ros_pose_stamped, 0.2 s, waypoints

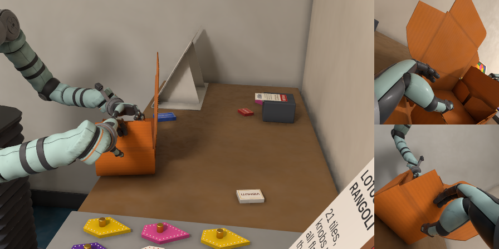R 589 -137 111, 23 59 -77, -16 81 57, 47, tips 13 10 104, 18 69 105, 4 70 106. L 533 99 79, 13 -98 -13, -99 -12 -11, 53, tips 13 -7 104, 18 -72 106, 4 -72 105. Base. Camera 877 -1057 556, -12 92 -38, 99 14 2
right_pose: {position: {x: 0.5886, y: -0.1372, z: 0.1114}, orientation: {x: -0.042, y: 0.940, z: 0.309, w: 0.137}}
right_gripper: {position: 0.0471}
right_thumb: {thumb_x: 0.0126, thumb_y: 0.0097, thumb_z: 0.1040}
right_index: {index_x: 0.0177, index_y: 0.0689, index_z: 0.1051}
right_middle: {middle_x: 0.0035, middle_y: 0.0699, middle_z: 0.1056}
left_pose: {position: {x: 0.5332, y: 0.0987, z: 0.0786}, orientation: {x: 0.538, y: -0.526, z: 0.517, w: 0.407}}
left_gripper: {position: 0.0527}
left_thumb: {thumb_x: 0.0127, thumb_y: -0.0065, thumb_z: 0.1044}
left_index: {index_x: 0.0178, index_y: -0.0716, index_z: 0.1056}
left_middle: {middle_x: 0.0037, middle_y: -0.0721, middle_z: 0.1048}
base: {forward: 0.0000, left: 0.0000, turn_left: 0.000}

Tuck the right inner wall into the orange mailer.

right_pose: {position: {x: 0.5820, y: -0.1048, z: 0.0971}, orientation: {x: -0.046, y: 0.944, z: 0.299, w: 0.135}}
right_gripper: {position: 0.0478}
right_thumb: {thumb_x: 0.0126, thumb_y: 0.0095, thumb_z: 0.1040}
right_index: {index_x: 0.0177, index_y: 0.0698, index_z: 0.1051}
right_middle: {middle_x: 0.0036, middle_y: 0.0699, middle_z: 0.1058}
left_pose: {position: {x: 0.5330, y: 0.0984, z: 0.0771}, orientation: {x: 0.537, y: -0.525, z: 0.519, w: 0.408}}
left_gripper: {position: 0.0539}
left_thumb: {thumb_x: 0.0083, thumb_y: -0.0048, thumb_z: 0.1046}
left_index: {index_x: 0.0178, index_y: -0.0710, index_z: 0.1056}
left_middle: {middle_x: 0.0027, middle_y: -0.0716, middle_z: 0.1055}
base: {forward: 0.0002, left: 0.0000, turn_left: 0.000}
